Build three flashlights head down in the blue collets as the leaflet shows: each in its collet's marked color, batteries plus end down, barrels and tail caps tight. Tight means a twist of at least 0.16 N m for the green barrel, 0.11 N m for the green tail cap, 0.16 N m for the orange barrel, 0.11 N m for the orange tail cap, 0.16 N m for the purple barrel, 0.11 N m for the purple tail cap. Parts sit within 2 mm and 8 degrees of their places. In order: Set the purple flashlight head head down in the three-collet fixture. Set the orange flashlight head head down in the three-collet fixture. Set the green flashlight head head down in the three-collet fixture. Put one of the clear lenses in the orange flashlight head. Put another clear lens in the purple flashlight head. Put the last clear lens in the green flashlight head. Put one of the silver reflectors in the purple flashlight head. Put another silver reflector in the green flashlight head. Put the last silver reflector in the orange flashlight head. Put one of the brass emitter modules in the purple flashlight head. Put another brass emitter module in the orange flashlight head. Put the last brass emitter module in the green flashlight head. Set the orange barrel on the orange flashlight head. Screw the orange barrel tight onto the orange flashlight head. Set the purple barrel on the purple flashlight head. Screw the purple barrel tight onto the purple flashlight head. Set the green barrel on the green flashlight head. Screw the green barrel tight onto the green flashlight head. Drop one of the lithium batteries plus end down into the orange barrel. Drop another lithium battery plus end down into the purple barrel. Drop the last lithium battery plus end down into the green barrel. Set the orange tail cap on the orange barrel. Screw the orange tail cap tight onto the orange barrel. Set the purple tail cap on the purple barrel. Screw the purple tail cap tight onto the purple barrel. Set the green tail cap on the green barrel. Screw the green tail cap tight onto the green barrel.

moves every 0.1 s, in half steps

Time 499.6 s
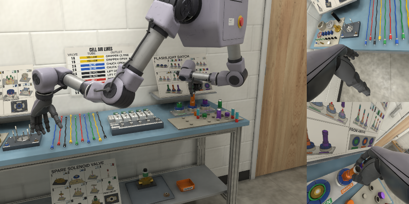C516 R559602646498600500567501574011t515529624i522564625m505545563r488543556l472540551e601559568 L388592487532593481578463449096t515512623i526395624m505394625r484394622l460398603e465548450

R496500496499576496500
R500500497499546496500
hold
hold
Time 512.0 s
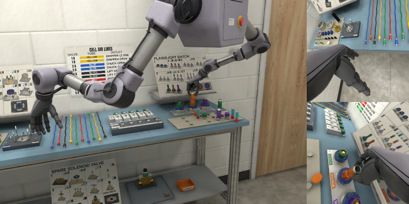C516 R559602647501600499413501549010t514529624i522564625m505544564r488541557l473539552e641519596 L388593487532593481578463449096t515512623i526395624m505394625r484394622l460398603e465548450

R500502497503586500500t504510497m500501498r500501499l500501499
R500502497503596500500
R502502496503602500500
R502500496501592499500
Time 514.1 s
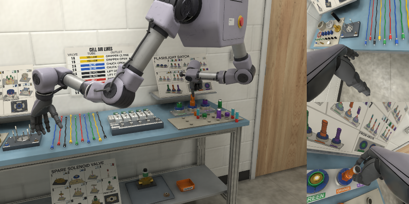C516 R559602646500600500532500595010t513529624i522563625m505545563r488543556l472540551e613555567 L388593487532593481578463449096t515512623i526395624m505394625r484394622l460398603e465548450

R499500499500538500500t505517495i498484494
R499500499500540500500t506520493i498480492
R500500497500540500500t507524492i498477490
R499500499499540499500t508527490i498474488
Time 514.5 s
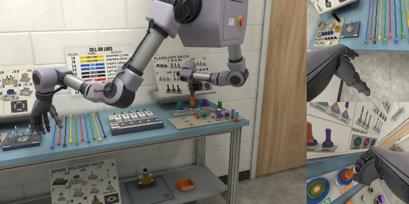C516 R560602646500600500557500582009t512530624i522563625m505546562r488543555l472540551e604559567 L388593487532593481578463449096t515512623i526395624m505394625r484394622l460398603e465548450

R499500499499538499500t509530488i498471486
R499500499500530500500t509533486i497468484
R499500499500520500500t510535485i497467483
R500500500500514500500
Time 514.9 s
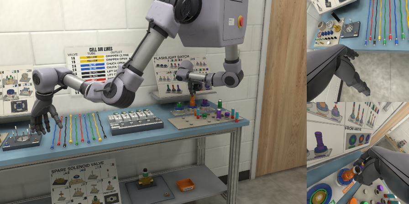C516 R559602646500600500571500570008t510531624i522562625m505546562r488543555l472540551e598560568 L388593487532593481578463449096t515512623i526395624m505394625r484394622l460398603e465548450

R499500499499514499500t513534485
R499500499499514499500
R499500499500514500500
R500500500500500500500
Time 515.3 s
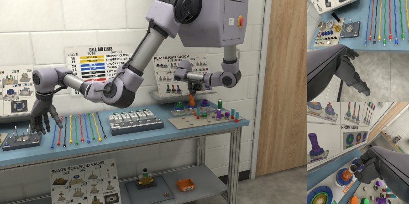C516 R560602645500600500578500563000t515545619i521552622m505546562r488543555l472540551e595560569 L389593487532593481578463449096t515512623i526395624m505394625r484394622l460398603e465548451

Rt505525487i498474485
Rt503520490i498477487
hold
Rt506519490i498476486
Rt506520490i498475486
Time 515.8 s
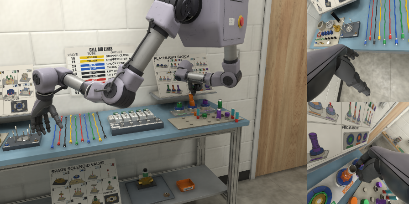C516 R560602646501600500576500565000t512548619i521551622m505546562r488543555l472540551e596560569 L389593487532593481578463449096t515512623i526395624m505394625r484394622l460398603e465548450

Rt506519490i498476486
Rt503488506i501510504m500498512r501497511l501497509
R496500498500500500500t503488506i501513504
Rt503491505i501512504
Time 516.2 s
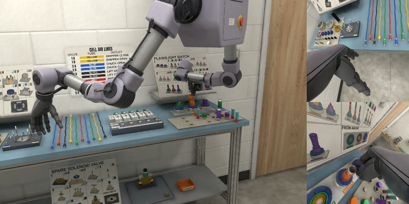C516 R560602646501600500576500565000t513544622i521556625m505543572r489540564l473537558e596560569 L388593487532593481578463449096t515512623i526395624m505394625r484394622l460398603e465548450

Rt501498502
Ri500501500
Rt501499500i499495499
Rt502501499i500493498m500500497r500500497l500501498
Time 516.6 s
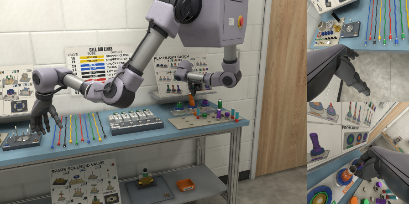C516 R560602646501600500576499565000t513543623i522560626m505544574r489540566l473537559e596560569 L388593487532593481578463449096t515512623i526395624m505394625r484394622l460398603e465548450

Rt502499500i500496499r500500498
R497500500500498500500t501489502i500507501m500500499r500500499l500500499
R496500501t501478502i502517501m500500502r500500502l500500501
Rt501476501i502518500l500500502
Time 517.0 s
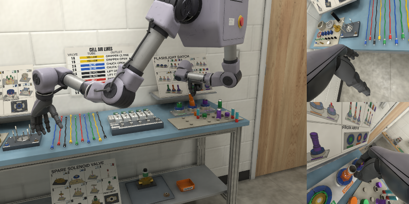C516 R560602645501600500575499566005t514534624i522564626m505543573r489540565l473538558e596560569 L389593487532593481578463449096t515512623i526395624m505394625r484394622l460398603e465548450

Rt502480500
Rt501491499m500500501
Rt500498500
hold
hold
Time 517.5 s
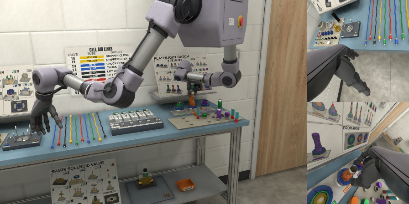C516 R559602646501600500575499566028t515517624i523576625m505543574r489540566l473538560e596560569 L388593487532593481578463449096t515512623i526395624m505394625r484394622l460398603e465548450

hold
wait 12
R499500501500488503500t500504500i500498500
R499500501500474503500t500505500i500496500
R503500500500460500500
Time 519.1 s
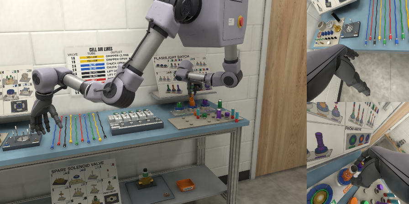C516 R559602646500600500572500570025t515519624i523575625m505543574r489540566l473538560e598560568 L388592487532593481578463449096t515512623i526395624m505394625r484394622l460398603e465548450

R503500500500452500500t500504499i500497500
R501498501501454501500t501514497i499488497m500500497r500500498l500500498
R501498501500464503500t500499500i500501500m500500499r500499500l500499500
R500500500500480503500i500503501m500500501r500500501
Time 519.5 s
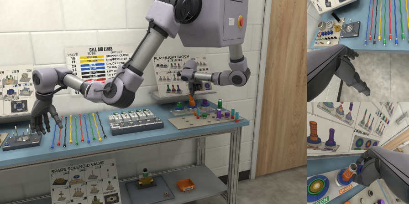C516 R559602646500600500545500589011t516529623i522566624m505544573r489540565l473538559e608558567 L388593487532593481578463449096t515512623i526395624m505394625r484394622l460398603e465548450

R500500500r500500501l500500501
Rm500500501
R500500500500500500500
R500500500t500498500i500502500
Rt500495500i501505500
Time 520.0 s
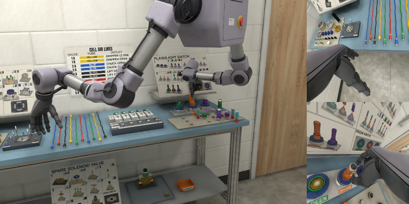C516 R559602646499600500542501591022t515521624i523572625m505543574r489540566l473538560e609557567 L388593487532593481578463449096t515512623i526395624m505394625r484394622l460398603e465548450

R500500500500498500500t500494500i501506500
hold
R500500500500500500500
R500500500500502500500
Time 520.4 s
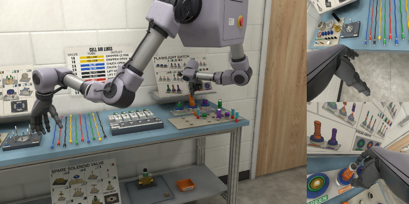C516 R559602646499600500541501591030t515516624i523577625m505543574r489540566l473538560e609557567 L388593487532593481578463449096t515512623i526395624m505394625r484394622l460398603e465548450

hold
hold
hold
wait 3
R496500501499500496500
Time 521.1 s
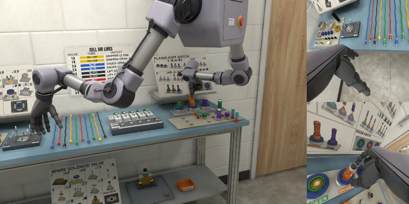C516 R559602646499600500542500591030t515515624i523578625m505543574r489540566l473538560e609557567 L388593487532593481578463449096t515512623i526395624m505394625r484394622l460398603e465548450

R491498503497500491500
R484498507495500483500
R480498508494500476500
R481498506494500479500
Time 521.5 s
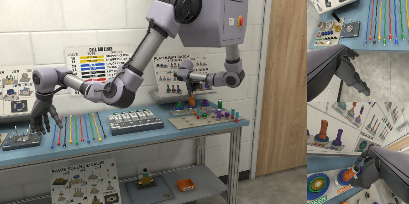C516 R556601647512599496542498591030t515515624i523578625m505543574r489540566l473538560e599560568 L388593487532593481578463449096t515512623i526395624m505394625r484394622l460398603e465548450

R487498504496500487500
R496500501499500493500
hold
hold
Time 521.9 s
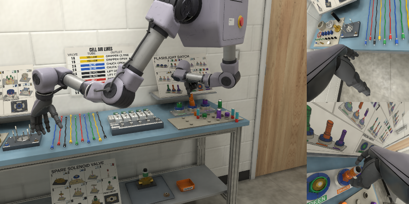C516 R556601647517599495542497591030t515515624i523578625m505543574r489540566l473538560e594561568 L388593487532593481578463449096t515512623i526395624m505394625r484394622l460398603e465548450

hold
Rt500503500i500499500
R500500500500498500500t500506500i500495500
hold
R500500500500500500500t500504500i500495500
Rt500504500i500496500
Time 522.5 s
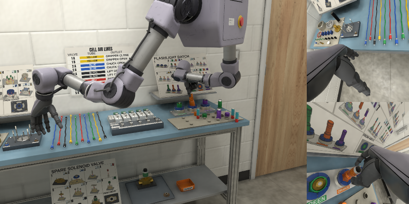C516 R556601647517599495541497591022t515521624i523572625m505543574r489540566l473538560e594561568 L388593487532593481578463449096t515512623i526395624m505394625r484394622l460398603e465548450

Ri500496500
Rt500504500i500496500
Rt500504500i500496500
Rt500504500i500496500
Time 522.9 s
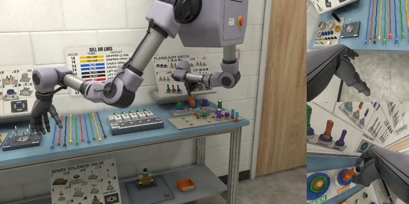C516 R556601647517599495541497591015t515525624i522567625m505543574r489540566l473538560e594561568 L388593487532593481578463449096t515512623i526395624m505394625r484394622l460398603e465548450

Rt500504500i500495500
Rt500504500i500495500
Rt500502499i500498499
R503500500500502503500t501506498i500494498m500500498r500500498l500500498
R506500497500502506500t501511497i499490496m500500497r500500497
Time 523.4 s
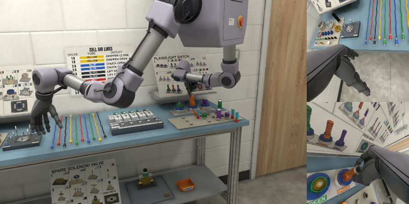C516 R556601647516599495542498591011t515528624i522565625m505543574r489540566l473538559e594561568 L388593487532593481578463449096t515512623i526395624m505394625r484394622l460398603e465548450

R510500496504500510500m500500497r500500497l500500497
R513500496505500514500i499489497m500500497r500500497
R516502496507500516500i499490497m500500497r500500497l500500498
R513502496505500517500m500500497r500500497l500500498
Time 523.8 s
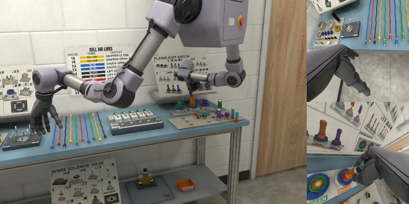C516 R558602647507600498542499591010t514528624i522564625m505544570r489540561l473538556e602559567 L388593487532593481578463449096t515512623i526395624m505394625r484394622l460398603e465548450

R510502496504500513500m500500497r500500497l500500498
R507502496503500509500
Rm500500497r500501497l500501498
hold
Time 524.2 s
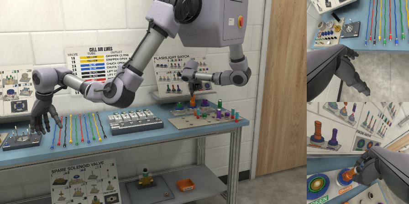C516 R559602646500600500542500591010t514528624i522564625m505544566r488540558l473538554e608558566 L388593487532593481578463449096t515512623i526395624m505394625r484394622l460398603e465548450

R500500500t503511497m500500497l500501498
Rm500501498r500501499l500501498
Rt502508498i499493498
R500500500500498500500t500502499i500497499m500500501l500500501
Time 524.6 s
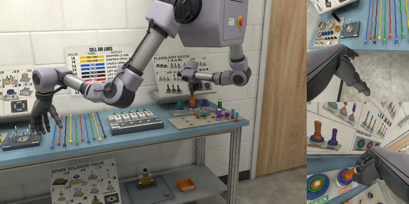C516 R559602646500600500542500591011t515529624i522564625m505544563r488542556l472539551e608558566 L388593487532593481578463449096t515512623i526395624m505394625r484394622l460398603e465548450

Rt499499500i500500499r500499501
Ri500501500
R500500500500502500500t500499500
Ri500501500
Rt500497500i500503500
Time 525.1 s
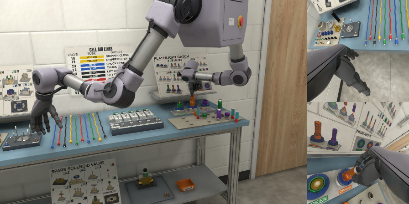C516 R559602646500600500542500591013t514527624i522566625m505544565r488541557l473539553e608558566 L388593487532593481578463449096t515512623i526395624m505394625r484394622l460398603e465548450

R503500500t500496500
Ri500503500m500499502r500500502l500499501
R503498500t501498500m500499506r500499505l500499504
Ri500502500m500500506r500499506l500499505
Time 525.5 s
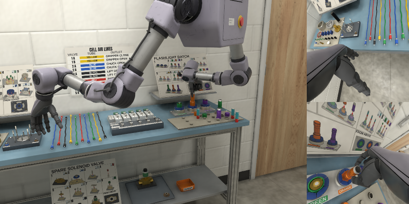C516 R559602646500600500542500591019t514523624i523569625m505543567r489540559l473538554e608557567 L388593487532593481578463449096t515512623i526395624m505394625r484394622l460398603e465548450

Rm500500506r500500505l500499504
Rr500500504l500500503
Rt500501501m500500503r500500503l500500502
Rt500504501i500497501
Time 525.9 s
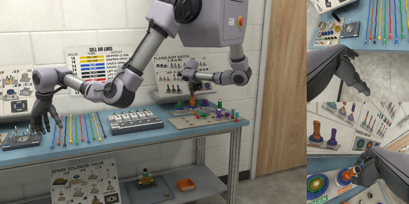C516 R559602646500600500542500591019t515523624i523571625m505543573r489540565l473538559e608557567 L388593487532593481578463449096t515512623i526395624m505394625r484394622l460398603e465548450

R500500500500502500500
Rt500506500i499496500
Rt500506500i499494500
Rt500506500i499494500
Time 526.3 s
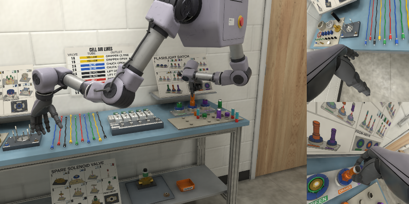C516 R559602646500600500543500590012t515528625i522566626m505543574r489540566l473538559e608557567 L388593487532593481578463449096t515512623i526395624m505394625r484394622l460398603e465548450

Rt500502499i500498499
Rt502515495i499486495m500500498r500500498l500500499
Rt503528489i498474489m500500497r500500497l500500497
R500500500500504500500t505536484i497466483m500500497r500500497
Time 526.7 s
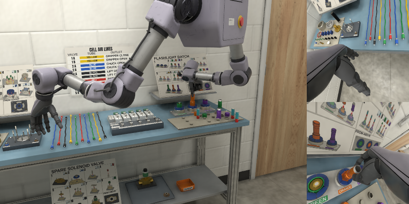C516 R559602646500600500543500590009t514530624i522565626m505543573r489540565l473538559e608557567 L388593487532593481578463449096t515512623i526395624m505394625r484394622l460398603e465548450

R500500500500510500500m500500497r500500497l500500498
R499500499500516500500i497466482m500500497r500500497l500500498
R499500499500516500500m500500497r500500497l500500498
R499500499500516500500m500500497r500500497l500500498
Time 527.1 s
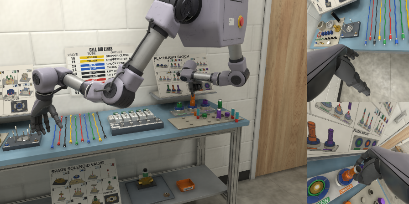C516 R559602646500600500551500586007t511531624i522564625m505543568r489540560l473538555e605558567 L388593487532593481578463449096t515512623i526395624m505394625r484394622l460398603e465548450

R500498500500516500500
R500498500500518500500t510535484m500500497r500501497l500501498
R500500500499516499500
R499500499499516499500
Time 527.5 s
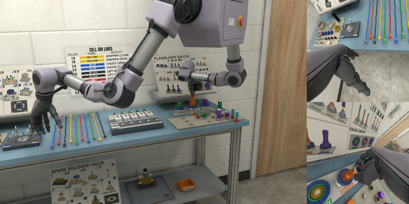C516 R559602646500600500561500579007t510532624i522564625m505543565r488541557l473539553e601559567 L388593487532593481578463449096t515512623i526395624m505394625r484394622l460398603e465548450

R499500499500516500500t511535484m500501498r500501499l500501498
R501500499500518500500
R500500500500518500500
R500500500500518500500t513535484m500501499r500501500l500501499
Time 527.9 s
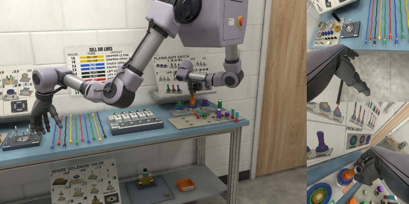C516 R559602646500600500570500571007t509532624i522563625m505544563r488542556l472539551e598560568 L388593487532593481578463449096t515512623i526395624m505394625r484394622l460398603e465548450

R499498499500516500500
R499498499500512500500
R499500499499508499500
R500500500499508499500t515535484
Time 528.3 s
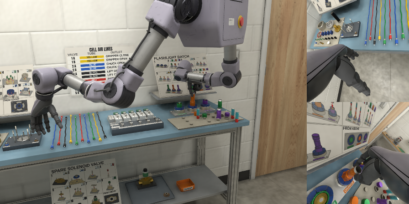C516 R559602646500600501576499565007t509532624i522563625m505545562r488543556l472540550e595560569 L388593487532593481578463449096t515512623i526395624m505394625r484394622l460398603e465548450

R500500500499506501500
R500500500499506501500
R501498499500506500500
R500500500500500500500
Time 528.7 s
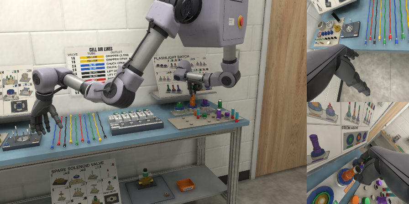C516 R559602646500600500578500563008t510532624i522563625m505545562r488543556l472540550e595560570 L388593487532593481578463449096t515512623i526395624m505394625r484394622l460398603e465548450

Rt515535483
hold
hold
hold
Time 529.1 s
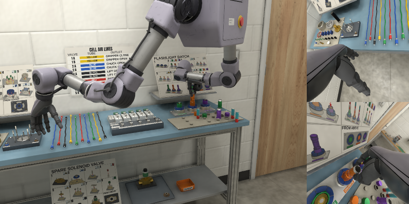C516 R559602646500600500577500563008t511531624i522563625m505545562r488543556l472540550e595560569 L388593487532593481578463449096t515512623i526395624m505394625r484394622l460398603e465548450

R500500500500500500500t512529488i498472487
R500500500500498500500t505512497i499489497
R500500500500500500500t500499500i500501500
hold
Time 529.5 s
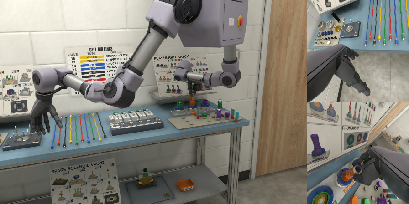C516 R559602646500600500577500564011t511530624i522565625m505545562r488543556l472540550e595560569 L388593487532593481578463449096t515512623i526395624m505394625r484394622l460398603e465548450

hold
R500500500500502500500t501500500i500500499
Rt501498500i500502500
R499498501t502493500i501507500m500499503r500499502l500499502
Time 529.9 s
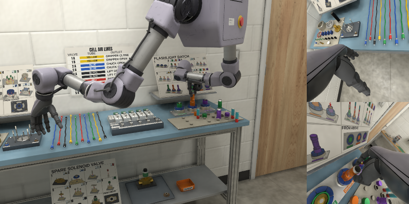C516 R559602646500600500577500563012t511528624i522566625m505545562r488543556l472540550e595560569 L388593487532593481578463449096t515512623i526395624m505394625r484394622l460398603e465548450

R499484501t503487500i501511501m500499506r500499505l500499504
R502472496t503488500i501511500r500498506l500499504
R519472474500494500500t502493500m500500506r500499506l500499505
R541486448500486500500i500502500m500500505r500499505l500499504
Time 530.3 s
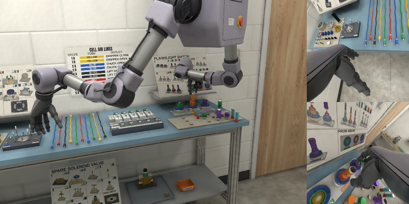C516 R561597642500600500576500565031t515515624i523579625m505544570r489540564l473539556e598560569 L388592487532593481578463449096t515512623i526395624m505394625r484394622l460398603e465548450

R559502426500480500500i500499500m500499505l500499504
R565516417500478500500
R565522415499478501500
R565524412499478501500
